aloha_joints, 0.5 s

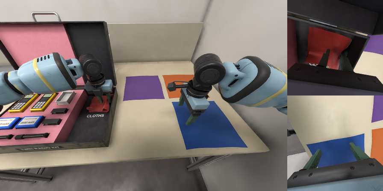R joints 114 43 -75 115 89 -101 -22, 461 -179 74, 0 1 -100, 100 6 0, 90. L joints 121 38 -91 91 89 -89 57, 567 206 34, 1 0 -100, 7 -100 0, 34. Torso joints 339. Base. Head 0 45. Camera 218 0 422, 71 0 -71, 0 -100 0
[2.120, 0.662, -1.590, 1.586, 1.559, -1.545, 0.997, 0.31, 1.990, 0.750, -1.310, 2.016, 1.555, -1.758, -0.375, 0.82, 0.339, 0.000, 0.000, 0.000, 0.000, 0.787]

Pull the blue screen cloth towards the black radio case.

[2.211, 0.690, -1.562, 1.631, 1.632, -1.622, 0.951, 0.32, 1.990, 0.750, -1.310, 2.015, 1.555, -1.758, -0.375, 0.82, 0.339, 0.000, 0.000, 0.000, 0.000, 0.787]
